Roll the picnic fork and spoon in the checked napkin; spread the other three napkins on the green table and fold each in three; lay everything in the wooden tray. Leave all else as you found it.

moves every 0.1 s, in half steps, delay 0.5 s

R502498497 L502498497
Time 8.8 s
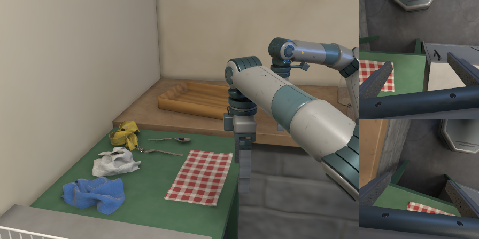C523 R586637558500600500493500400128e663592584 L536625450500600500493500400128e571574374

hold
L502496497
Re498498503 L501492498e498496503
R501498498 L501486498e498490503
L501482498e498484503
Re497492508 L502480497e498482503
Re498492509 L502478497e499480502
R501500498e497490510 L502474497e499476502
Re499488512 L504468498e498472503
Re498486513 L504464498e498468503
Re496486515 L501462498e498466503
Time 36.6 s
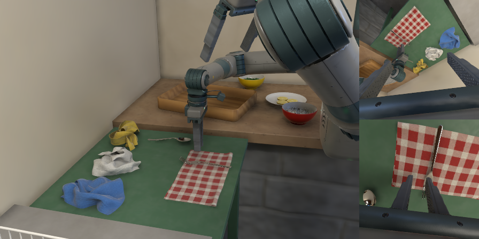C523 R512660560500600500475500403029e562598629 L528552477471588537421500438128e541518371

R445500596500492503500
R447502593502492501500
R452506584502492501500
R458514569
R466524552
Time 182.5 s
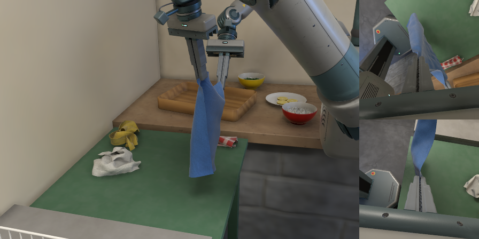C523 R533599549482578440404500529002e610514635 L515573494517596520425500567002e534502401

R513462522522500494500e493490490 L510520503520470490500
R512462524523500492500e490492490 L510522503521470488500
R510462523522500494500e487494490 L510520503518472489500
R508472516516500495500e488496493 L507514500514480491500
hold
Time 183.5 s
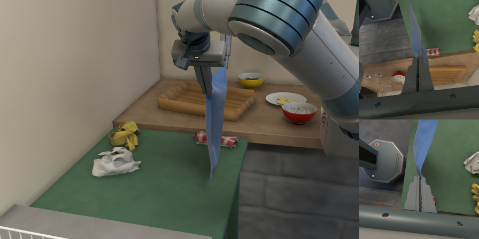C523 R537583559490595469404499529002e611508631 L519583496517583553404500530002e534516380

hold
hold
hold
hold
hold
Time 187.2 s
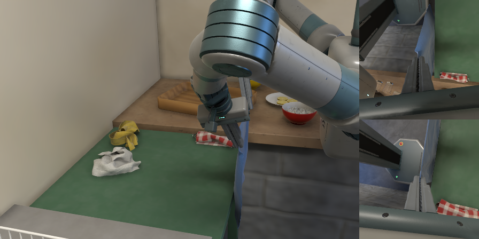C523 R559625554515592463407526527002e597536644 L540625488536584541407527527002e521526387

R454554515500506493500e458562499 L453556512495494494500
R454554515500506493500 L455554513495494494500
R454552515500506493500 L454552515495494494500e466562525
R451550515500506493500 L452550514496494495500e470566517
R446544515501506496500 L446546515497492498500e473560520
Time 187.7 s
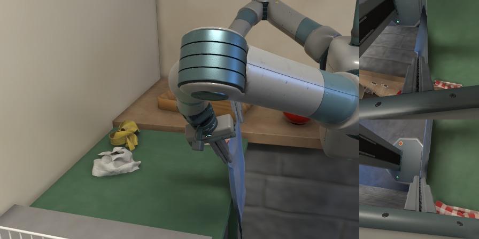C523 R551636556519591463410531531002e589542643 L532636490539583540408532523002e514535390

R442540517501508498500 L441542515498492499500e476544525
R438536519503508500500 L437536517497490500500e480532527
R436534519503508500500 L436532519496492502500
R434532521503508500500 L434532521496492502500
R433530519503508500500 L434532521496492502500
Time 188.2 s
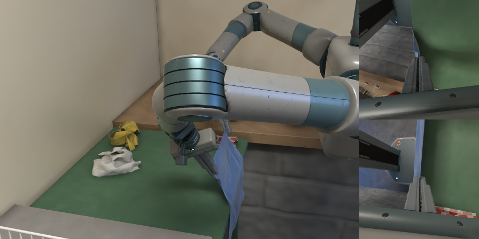C523 R541648560523590462413537534002e581553642 L522648493542582539409537519002e507547395

R433530519504508501500 L434532521499492502500
R434530521504508501500 L434530518498492503500
R436530519504508501500 L434528518498492503500
R436528519503508500500e462520471 L436526519496490502500
R436524519504508501500e460522470 L437524520498490503500
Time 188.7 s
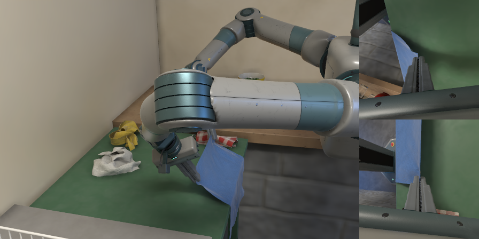C523 R527655564522590462416537539002e573558638 L508656497540583539408538512002e503554400

R437520520503510502500e466516472 L438522519498490503500
R438516519505510504500e469518474 L440518517498492503500
R441514518505510504500 L441516518496492505500
R441512518506508502500 L441512518496490505500
R441512518504508501500 L441512518496490505500
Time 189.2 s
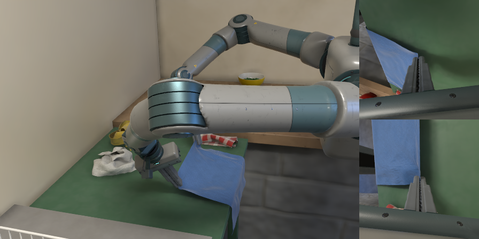C523 R511662568520591463419537545002e564564632 L492663502536584540407537505002e499561409

R440514517503510502500 L441512518498490503500
R440512517503510502500 L440514517499490504500
R440512517505510504500 L440514517499490504500
R445512516506508502500 L445512516498492506500
R462508511503506502500 L462508511498494503500
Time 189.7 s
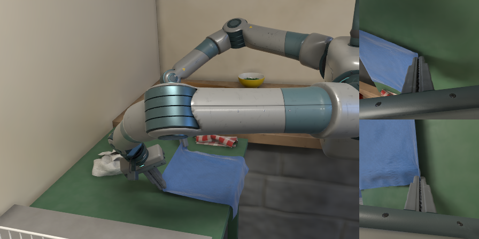C523 R498666572517592464422534552002e558568627 L479666505532586540406535499002e496564416

hold
hold
R503498500
hold
hold
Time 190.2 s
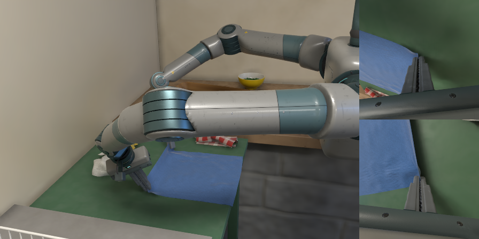C523 R486669576514593466425532557002e553572621 L467670509527587540406533493002e495569422

hold
R494498501 L492500501
R486498505 L481500506
R478498506 L474500508
R477500508 L473500510
hold
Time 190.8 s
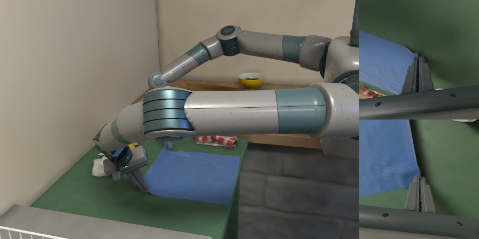C523 R485669576513593466425532558002e552572621 L466670509527587540406533492002e495569423

R493498502 L490498503
hold
hold
hold
L503500500
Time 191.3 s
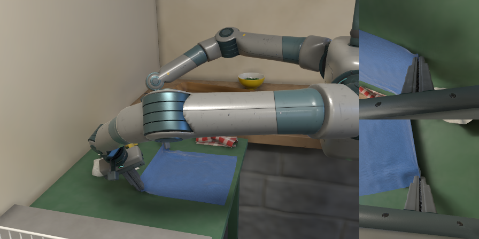C523 R482669577513593465425532558002e551574619 L462670510527587540406533492002e494571426

hold
hold
L503500500
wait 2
R503498500500500500514 L502500501500500500514
hold
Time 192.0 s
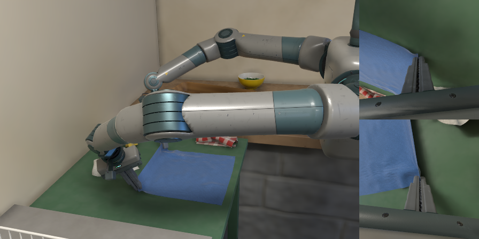C523 R481669577513593466425532558002e550574618 L461670511527587540406533492002e494572427

hold
hold
hold
hold
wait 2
R495494506 L491498498
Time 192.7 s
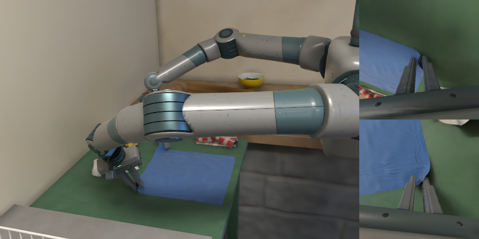C523 R481669577513593466425532558016e550575618 L461670511527587540406533492015e494572427

R488490513 L484494495
R480488520 L475490494
R479486522 L476486492
R480486523 L473484492
R483482522 L477482490500502503500
R493470520501494506500 L484470488504506505500
R504456518502488511500e510472513 L494456481507512510500
R514444518501482516500e524460528 L501442476509516512500
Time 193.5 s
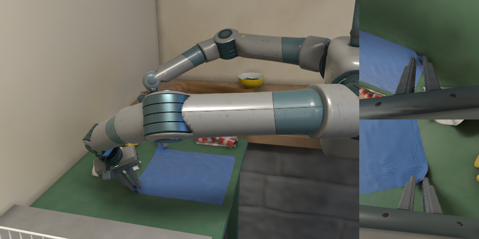C523 R478668580513593465425532558016e549575617 L458669510527587540406533492016e494572428

R520440520500482517500e532454534 L506438475509518514500
R521438518500482517500e532460534 L506438475509520514500
R518442519498482516500 L505444476510518513500
R513460512500486510500 L504458485507514508500
hold
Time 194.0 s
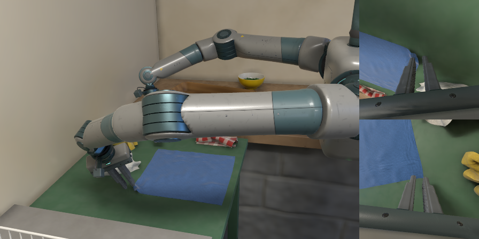C523 R475664584512593466423530556016e549574617 L454665508526587541405531495016e494571427

R503492500 L502492497
hold
hold
hold
hold
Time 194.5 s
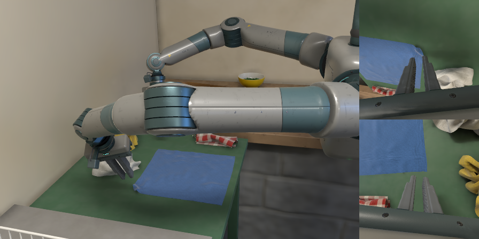C523 R479652588505594467413520544016e557564625 L455653503523587544403521510016e496564417

L503496500
R504498501 L503496500
hold
hold
R503496500
hold
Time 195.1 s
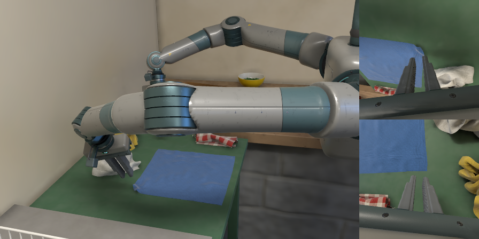C523 R479652588505594467412520544016e557564625 L455652503524587544403521511016e496564417

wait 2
R512494497502500504524 L514494495499514504524
R522492494504498505500 L523490492498528509500
R532488491506498505500 L531486488498540513500
R534486491506498505500 L535484487496544515500
R533486490506498505500 L534486485498544513500
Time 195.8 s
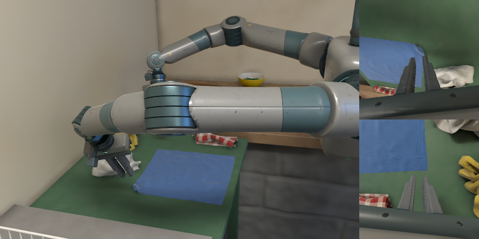C523 R479651588505594467412520544016e557564625 L455652503524587544403521511016e496564417

R533488490506498505500 L532486487498544513500
R533488490506498505500 L532486487496544512500
R533486490506498505500 L531486488496544512500
R533486490506496505500 L532486487495544514500
R533486493506496505500 L532486487498544513500
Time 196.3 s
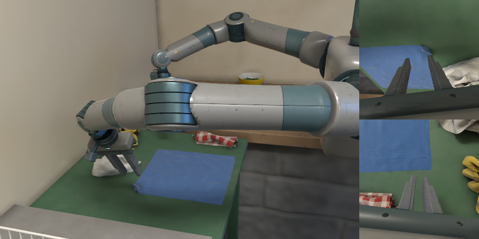C523 R484649586502596471411515543040e562559629 L460650501527590536407514535040e497561417

R533486490506498505500 L531486486498544513500
R533486490508498506500 L530488487498544513500
R531486488508498506500 L530488487496544512500
R532488491506496505500e513476502 L531486486496544512500
R532486491506496505500 L530486487495544514500
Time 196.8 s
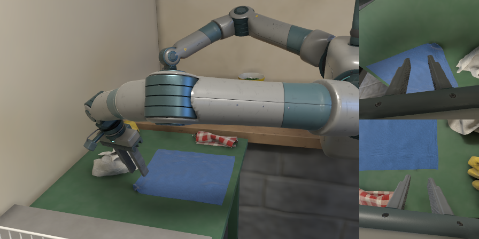C523 R491647585499597475410510542040e567554632 L466648498528593524422507562040e497557417

R533486490506498505500 L530486487498544513500
R531486488506498505500 L530488487498544513500e504476508
R534490488506498505500 L531488486498544513500e505478504
R534492488506496502500 L534490488499544512500
R535494487e510502507 L536494492500546510500
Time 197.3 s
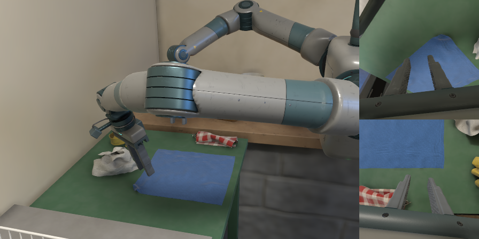C523 R496645583496598480409505541040e570550634 L471645496526596515443503582040e498554417

R534494485504496498500e507514510 L536494492501548508500
R535498484504496498500e504514508 L538498493501548508500
R535498484e504508505 L539498492501548508500
R536498482503496500500 L540498493503548510500
R536496482503496500500 L540498493503548510500
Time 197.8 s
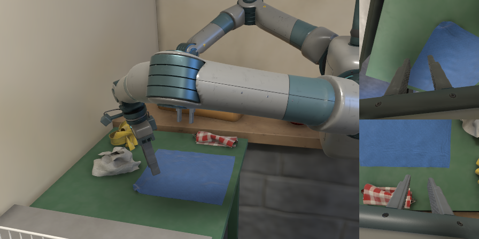C523 R504643581493599485408500539040e574545635 L478643494519598505475500597040e499549417

R535498484504496498500 L538498493502546507500
R527498488 L526498495501532506500
hold
hold
hold
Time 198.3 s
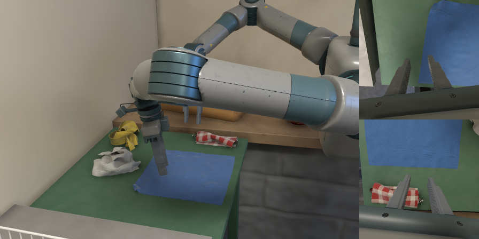C523 R511643577494599487407499537040e577545637 L486643492513599501510498599040e500547415

hold
hold
R513498492 L515498496502516501500
R524498488503498500500 L526498495504532505500
R532498484503496500500 L536498495504544508500
R536498482503496500500 L538498493503548510500e504488498
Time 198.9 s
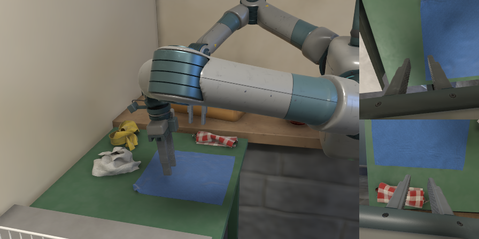C523 R514643576495599488407500536040e577545636 L489643492511599499524498597040e501547415

R536498482503496500500 L539498495501548508500e503490500
R535500484504496498500 L539498495501548508500e503492500
R535500484504496498500 L539500495501548508500e501498496
R535502484504496498500 L536500495501548508500e500502497
R535504484 L536504495501546506500e498502499
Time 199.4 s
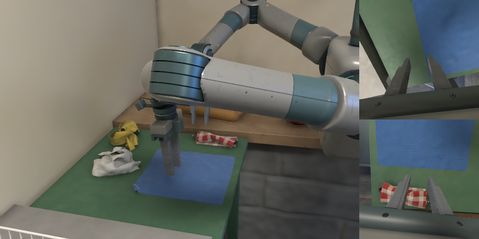C523 R518643574496599489406500534040e577544637 L494643491507600499544498590040e501546413

R535508484504498498500 L536508495502546501500e498506499
R532510484 L537510498502544501500
R530512483504498498500 L535512497501544498500
R529512484 L535512497500544500500
R532512484504498498500e488512496 L535514497501544498500
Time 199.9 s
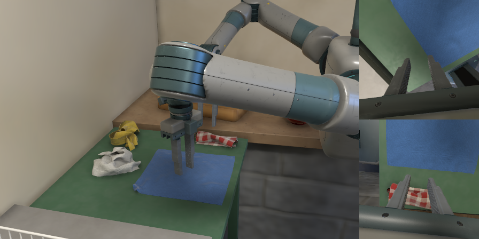C523 R524643571497600492405499532040e577542636 L501643491501600499570500571040e502544412

R531514486e490522503 L535514497500544500500
R532514484503498500500e489524502 L534514498500544500500
R529514484503498500500e488518499 L534512498500546500500
R531514486504498498500e485512494 L534512498501546498500
R529512484504498498500 L535512497501544498500
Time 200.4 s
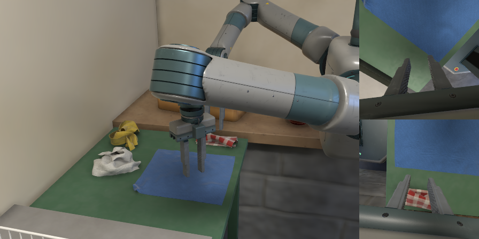C523 R530646568498600494405500531040e576542635 L508646490500600499589501545040e501545412

R530512483 L535514497500544500500
R530512483503498500500 L535514497500544500500
R531514486504498501500 L534514498500544500500
R531514486506498499500 L534512498498544499500e493510512
R528512486 L532512497500542500500e495508514
